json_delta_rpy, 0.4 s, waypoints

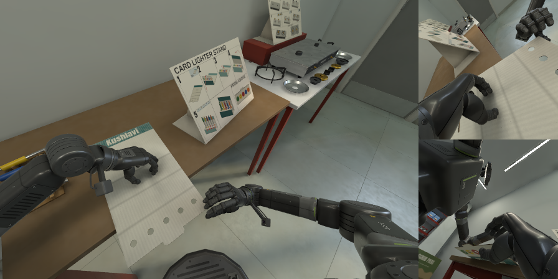R 276 -65 5, -23 97 0, 0 0 100, 38, tips 15 21 125, 21 73 125, 4 73 125, -12 74 122, -27 76 109. L 430 122 17, 0 1 -100, -52 86 0, 38, tips 17 -20 125, 23 -72 125, 6 -73 125, -10 -40 66, -22 -39 60. Base. Camera 137 -18 490, 64 -16 -75, -21 -98 3

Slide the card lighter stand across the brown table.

{"right": {"position": {"x": 20.2, "y": 10.8, "z": -1.0}, "rotation": {"roll": 0.0, "pitch": 0.1, "yaw": 7.7}, "grip": 0.22, "thumb": {"thumb_x": 0.1, "thumb_y": 10.4, "thumb_z": 0.0}, "index": {"index_x": 0.0, "index_y": -8.2, "index_z": 0.0}, "middle": {"middle_x": 0.0, "middle_y": -8.2, "middle_z": 0.0}, "ring": {"ring_x": 0.0, "ring_y": -8.8, "ring_z": 0.0}, "little": {"little_x": -0.1, "little_y": -8.8, "little_z": 0.0}}, "left": {"position": {"x": -2.2, "y": 1.3, "z": 45.0}, "rotation": {"roll": -0.5, "pitch": 1.9, "yaw": 1.8}, "grip": 0.40, "thumb": {"thumb_x": -2.2, "thumb_y": -0.9, "thumb_z": 0.0}, "index": {"index_x": 1.0, "index_y": -2.0, "index_z": 0.0}, "middle": {"middle_x": 0.0, "middle_y": -0.2, "middle_z": 0.0}, "ring": {"ring_x": -0.1, "ring_y": -0.8, "ring_z": 0.4}, "little": {"little_x": 0.2, "little_y": 0.0, "little_z": 0.0}}, "base": {"forward": -0.1, "left": -0.1, "turn_left": 0.0}}
